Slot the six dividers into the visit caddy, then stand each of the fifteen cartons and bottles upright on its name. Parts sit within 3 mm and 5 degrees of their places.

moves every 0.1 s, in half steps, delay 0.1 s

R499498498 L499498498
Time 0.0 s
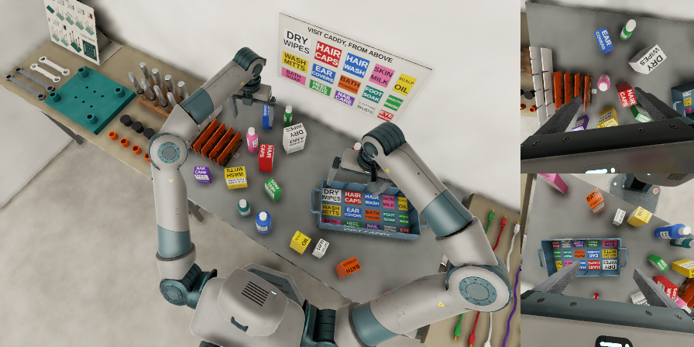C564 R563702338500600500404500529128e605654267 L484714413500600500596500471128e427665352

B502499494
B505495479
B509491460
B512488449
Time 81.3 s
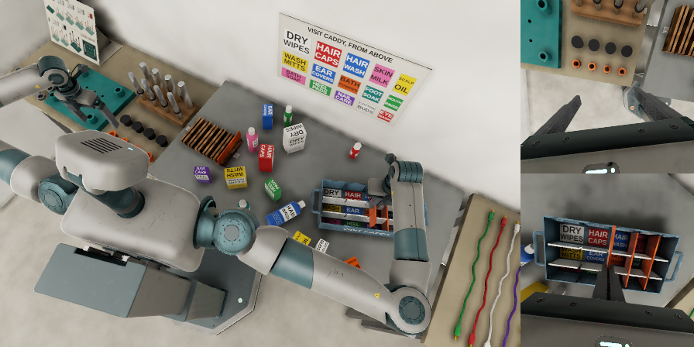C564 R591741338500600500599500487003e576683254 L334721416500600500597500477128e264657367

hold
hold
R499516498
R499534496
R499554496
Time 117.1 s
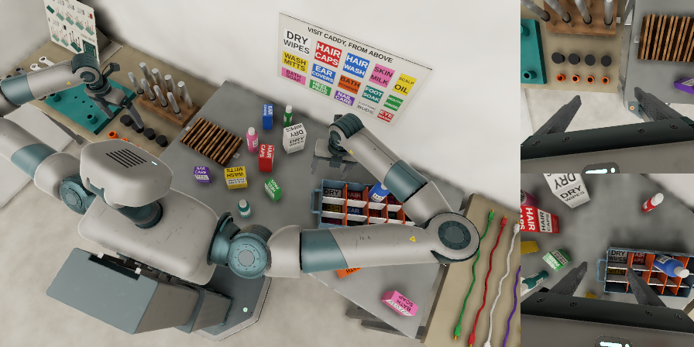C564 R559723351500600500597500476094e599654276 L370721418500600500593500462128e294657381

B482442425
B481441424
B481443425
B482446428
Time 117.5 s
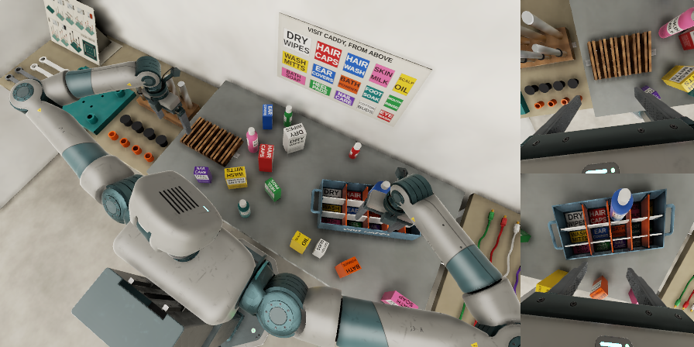C564 R589723304500600500590500456094e612654222 L420721411500600500582500443128e337657391

B485451435
B487457445
B490466456
B493477469
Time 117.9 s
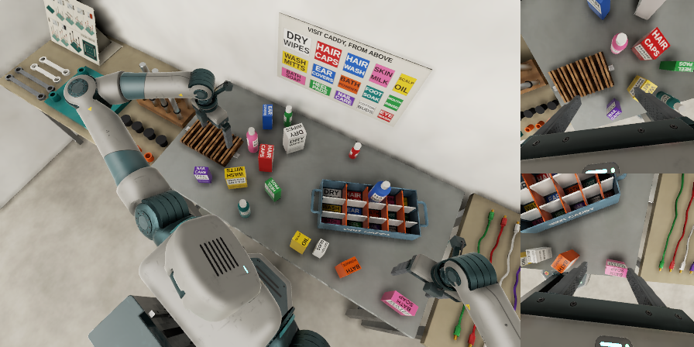C564 R606723265500600501581501441094e614654180 L456721398499600500571501430128e371657393

B497489484
hold
hold
hold
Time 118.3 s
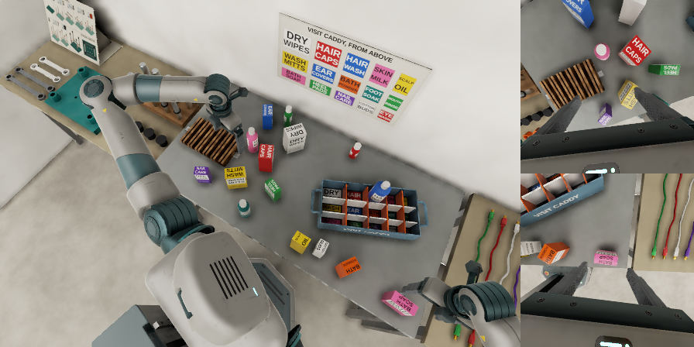C564 R606723259500600500579500439094e614653174 L461721396500600500569500428128e376657393

hold
hold
hold
hold
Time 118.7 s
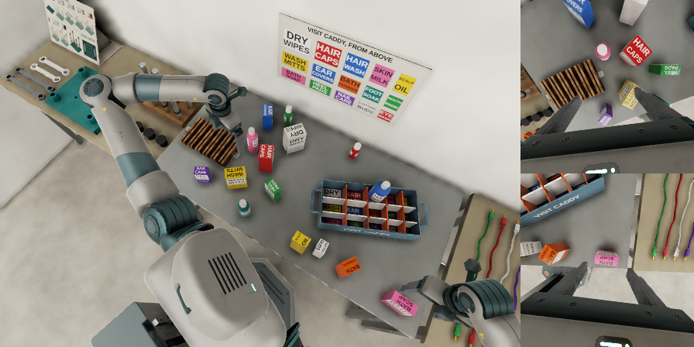C564 R607723258500600500579500439094e614654174 L461721396500600500569500428128e376657393

hold
R495518495
R494542492
R494580490
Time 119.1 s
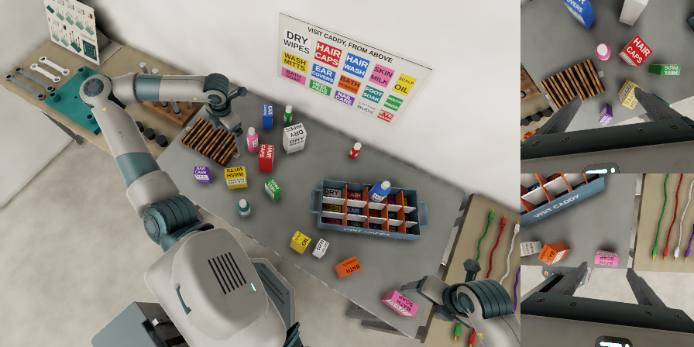C564 R606726258500600500579500439094e614655174 L461721396500600500569500428128e376657393

R497604495
R499616496e510534511
R499606498500500500497
R499578498
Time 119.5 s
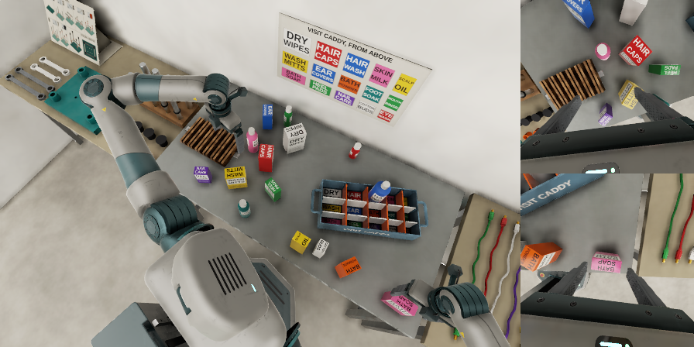C564 R606744258500600499579500439091e615661175 L461721396500600500569500428128e376657393

R498550500500500498497
hold
R499508498500500498497
R499500498502500500500
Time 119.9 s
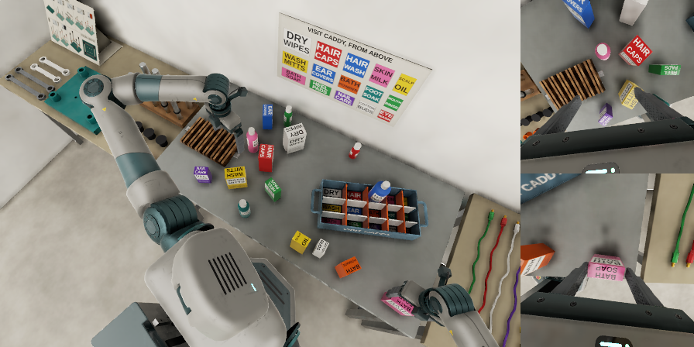C564 R606751258500600499579499439085e616663176 L461721396500600500569500428128e376657393

R499498498502500500497
R500498500
R500498500500500500497
hold
